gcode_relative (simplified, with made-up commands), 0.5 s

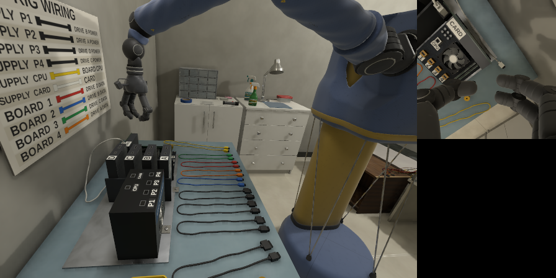R 25 -1130 968, 3 -2 -100, -64 -77 -1, 28, tips 0 -26 159, 15 24 160, -15 24 160. Base. Camera 788 -901 1231, -91 9 -41, 7 100 7

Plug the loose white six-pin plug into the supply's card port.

G91 G1 X-8.2 Y-9.6 Z-13.9 A-0.2 B-0.2 C20.5 S28.0
